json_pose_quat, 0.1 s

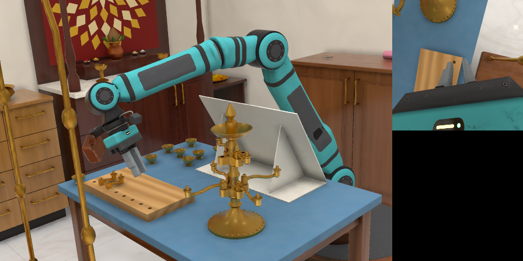R 808 217 152, -31 29 -90, 65 76 2, 22. Base. Camera 1002 1486 642, -27 -92 -29, -95 30 -7
{"arm": {"position": [0.808, 0.217, 0.152], "rotation": [0.203, -0.334, -0.916, -0.086], "gripper": 0.022}, "base": [0.000, 0.000, 0.000]}

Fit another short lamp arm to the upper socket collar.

{"arm": {"position": [0.818, 0.197, 0.148], "rotation": [0.191, -0.444, -0.869, -0.110]}}
